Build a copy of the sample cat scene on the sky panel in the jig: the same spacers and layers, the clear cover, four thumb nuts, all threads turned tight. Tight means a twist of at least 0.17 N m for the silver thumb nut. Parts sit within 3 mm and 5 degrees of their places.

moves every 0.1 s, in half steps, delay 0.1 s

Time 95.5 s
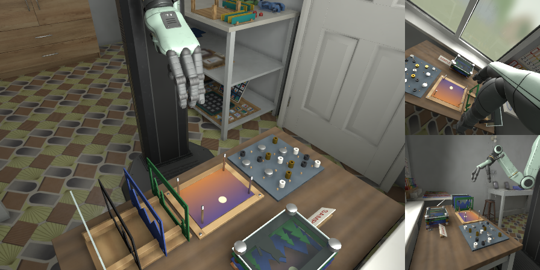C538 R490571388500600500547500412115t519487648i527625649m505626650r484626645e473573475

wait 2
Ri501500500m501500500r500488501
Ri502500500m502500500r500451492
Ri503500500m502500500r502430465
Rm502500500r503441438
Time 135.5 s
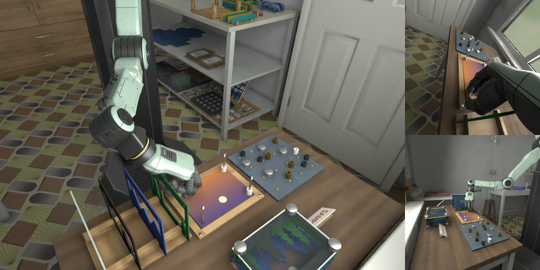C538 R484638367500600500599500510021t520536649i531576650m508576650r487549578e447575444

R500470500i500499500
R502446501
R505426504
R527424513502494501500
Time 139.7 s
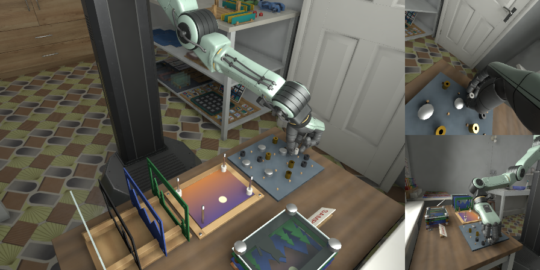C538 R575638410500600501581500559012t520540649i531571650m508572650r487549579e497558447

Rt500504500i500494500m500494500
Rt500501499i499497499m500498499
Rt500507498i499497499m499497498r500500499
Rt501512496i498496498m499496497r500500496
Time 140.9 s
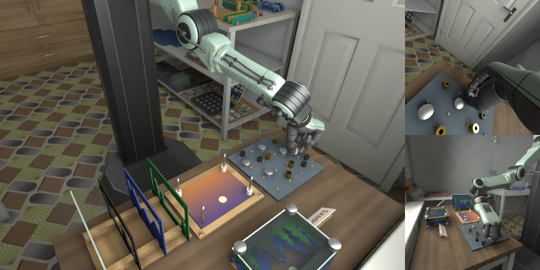C538 R575638410500600501581500559005t520543649i531566650m508568650r487550571e497558447

R498488499
R493476496500502500500
R474468477500510500500r500501499
R452466459500518500500
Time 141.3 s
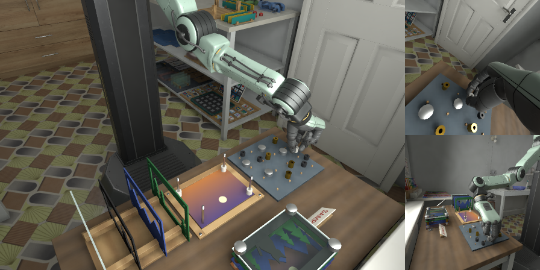C538 R575635409500600500581500558005t519543649i531566650m508568650r487551568e495559448

R436466445500522500500t501511496i499494498
R428468438500522500500t501512496m500494497
R425470435500522500500t501513496i498493498
R426470436499522502500m500493497
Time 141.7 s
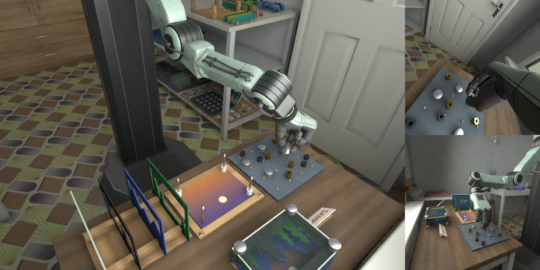C538 R562628398500600500589500545004t520544648i531566650m508568650r486551568e485567448

R424472435501520503500
R425474435502520501500
R425476433500520500500
R425478435499518502500
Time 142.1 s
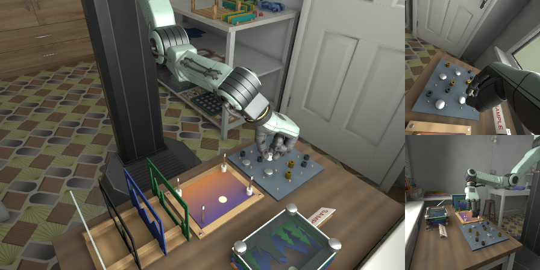C538 R545621384501600501595499530004t520543649i531566650m508568650r486551568e475568444

R425478435499518502500
R425482435499520502500
R423486435499520502500
R423488433500518500500
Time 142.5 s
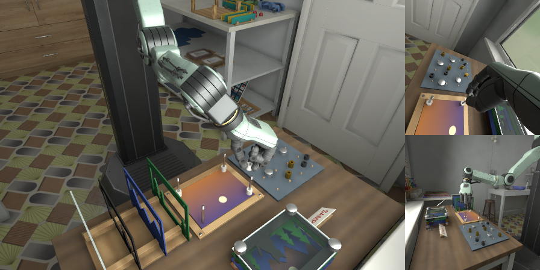C538 R528617369500600500599500515004t520543649i531566650m508568650r486551568e468567439

R423492433500518500500
R423498435499518502500
R430506439499516502500
R438510446498514499500
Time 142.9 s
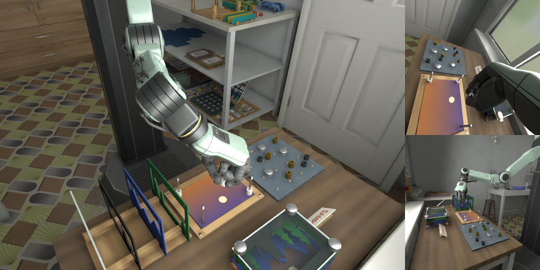C538 R511615354500600501600500501004t520543649i531566650m508568650r486551568e460562432

R456510462498510499500
R473508479499506502500
R489502490
hold
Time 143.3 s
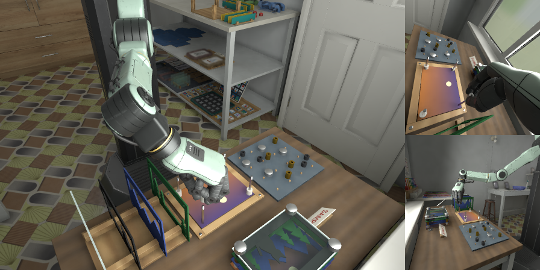C538 R500617345500600501600500493004t520543649i531566650m508568650r486551568e455558426

hold
hold
hold
R502510501
R504520501
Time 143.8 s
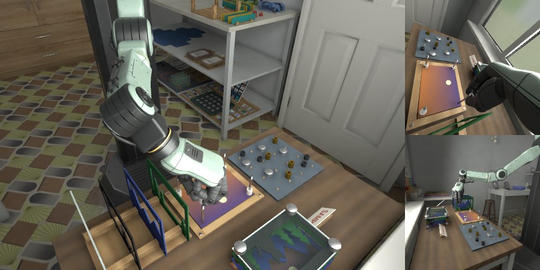C538 R500617345500600501600500493004t520543649i531566650m508568650r486551568e455558426

R504524501
R503524499498500499500
R500534500
R500546500
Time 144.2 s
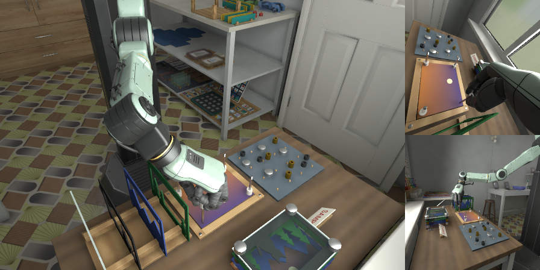C538 R501622345500600500600500493004t520543649i531566650m508568650r486551568e455557426

R500556500
R500558500
R500544500
R500526500
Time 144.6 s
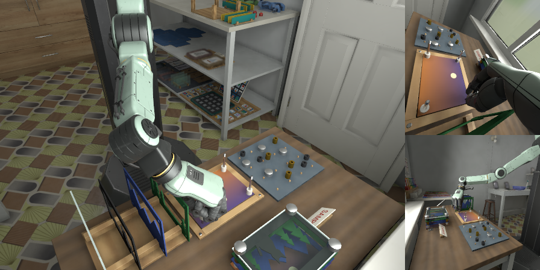C538 R501634345500600500600500493004t519543649i531566650m508568650r486551568e456554423

R500512500
hold
hold
hold
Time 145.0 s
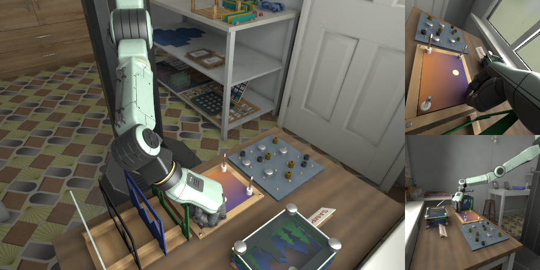C538 R501638345500600500600500493004t519543649i531566650m508568650r486551568e456551422

R500500500t500510497i499495498m500495498
Rt500503499i500498499m500498499
Rt500499500i500501500m500501500
hold
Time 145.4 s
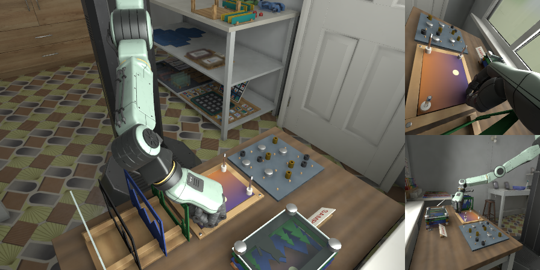C538 R501638345500600500600500493005t519543649i531566650m509568650r486551568e456551422

Rt500499500i500501500m500501500
Ri500501500m500501500
Rt500497500i500503500m500503500
Rt500493500i500509500m500507500r500499503
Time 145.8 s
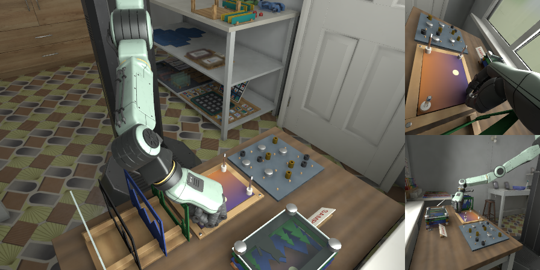C538 R501638345500600500600500493008t519541649i531568650m508570650r486551568e456551422

Rt500495500r500498507
Rt500498500i500505500r500497508
Rm500501500r500498507
Rr500499505
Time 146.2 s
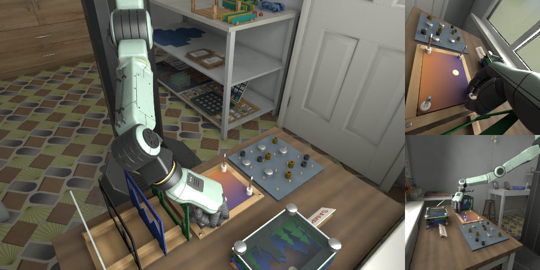C538 R501638345500600500600500493021t519536649i531576650m508576650r487549574e456551422

Rr500500503
hold
R500498500t500499500i500501500m500501500
R500486500t500497500i500503500m500503500
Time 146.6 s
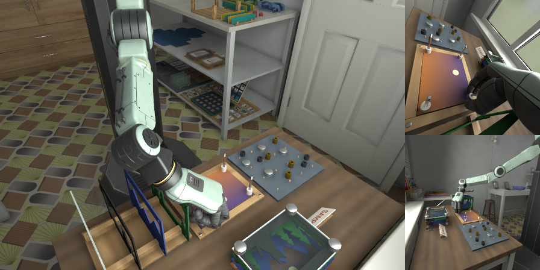C538 R501638345500600500600500493021t519536649i531576650m508576650r487548579e456551422

R500472500
R500452500
R499436502
R497430501502508501500
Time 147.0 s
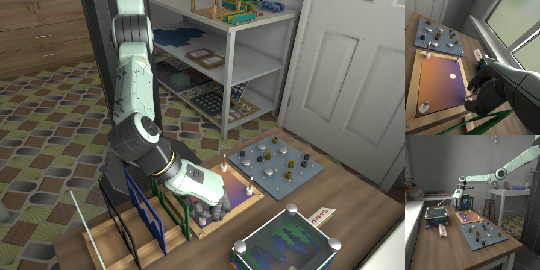C538 R501629345500600500600500493027t519533649i531579650m508579650r487548579e456555425

R496432501502518501500
R494436500500524500500
R490438499500532500500
R486438498502542501500
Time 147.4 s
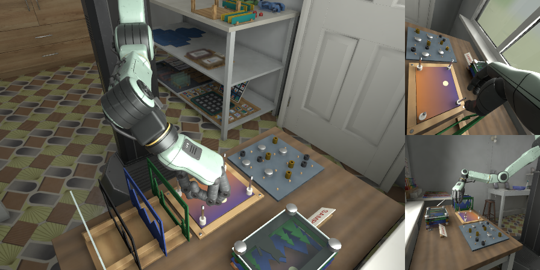C538 R499614345500600499598500478027t519533649i531579650m508579650r487548579e454562430

R482444498502548501500
R479454499500552500500
R479464499500554500500
R478472497500556500500
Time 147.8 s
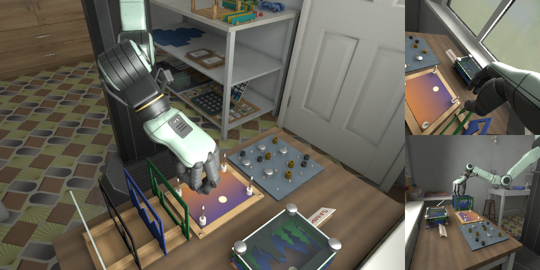C538 R495603345500600500583500444027t519533649i531579650m508579650r487548579e453569438

R478478497500556500500
R477484499502556501500
R475490498501556503500
R475494498499554502500
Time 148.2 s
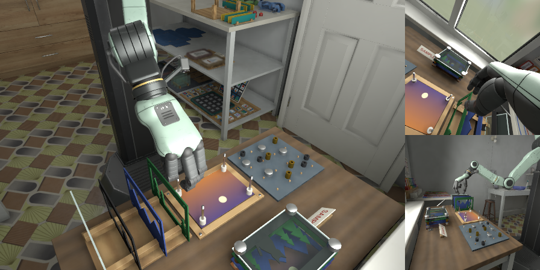C538 R490598344501600501551500414027t519533649i531579650m508579650r487548579e454574444

R475498498499554502500
R475502498499554502500
R476504496499556502500
R475508498501556503500
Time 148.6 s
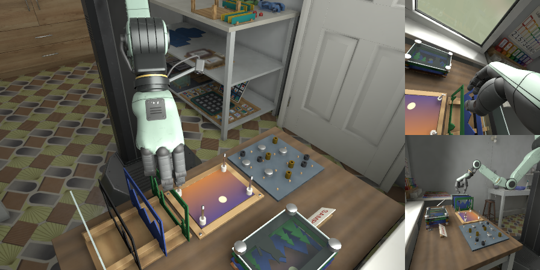C538 R484597344501600500511500401027t519533649i531579650m508579650r487548579e456577448

R473510498501554503500
R473510498499554502500
R473510498499556502500
R473512498501556503500
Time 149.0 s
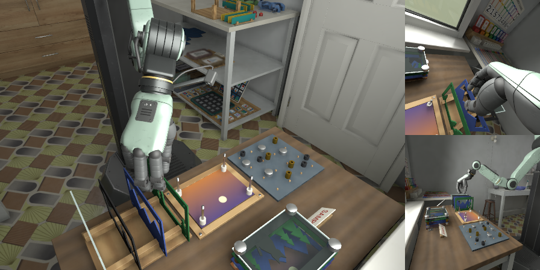C538 R478599343501600500469500405027t519533649i531579650m508579650r487548579e459577449

R473512498501554503500
R473512498501552503500
R475510498501548503500
R479506499501540503500
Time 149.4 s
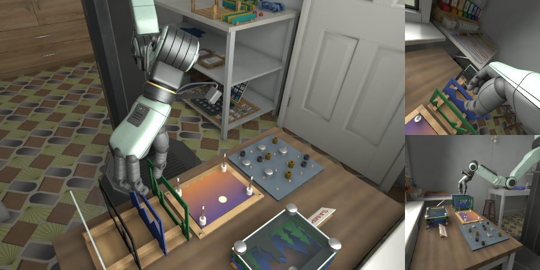C538 R472602343500600500433500426027t519533649i531579650m508579650r487548579e462574446

R485504499500528500500
R490502499500518500500
R494502500502510501500
hold
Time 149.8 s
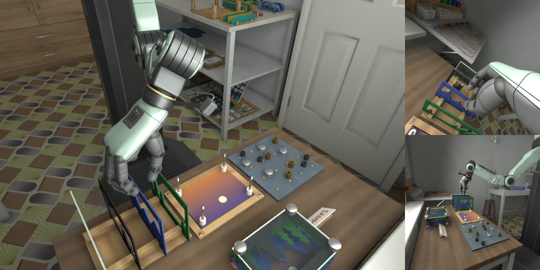C538 R469602343500600500420500441027t519533649i531579650m508579650r487548579e464571442

hold
hold
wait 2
R499508497
R497518495
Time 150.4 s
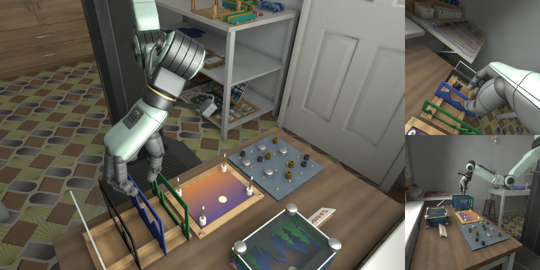C538 R469602343500600500419500441027t519533649i531579650m508579650r487548579e464570442

R497528495500502500500
R497534497
R499530497
R498522499
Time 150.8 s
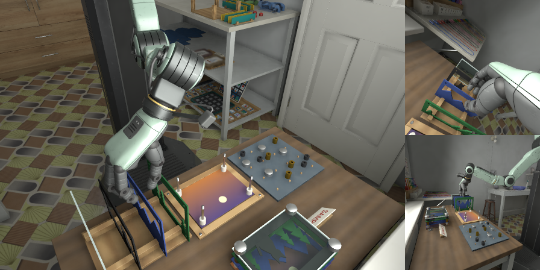C538 R468608342500600501419500442027t519533649i531579650m508579650r487548579e463571442

hold
hold
R500500500
Rt500503500i500497500m500497500
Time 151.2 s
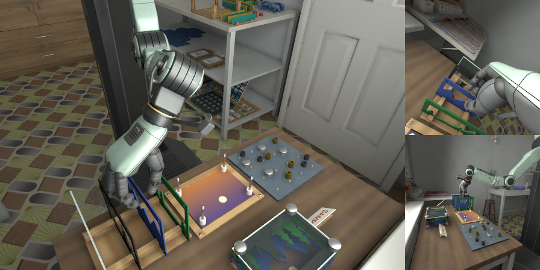C538 R468611341500600500419500442027t519533649i531579650m508579650r487548579e463571442

Rt500506500i500494500m500494500
Rt500506500i500494500m500494500
Rt500505500i500494500m500494500
Rt500505500i500494500m500494500
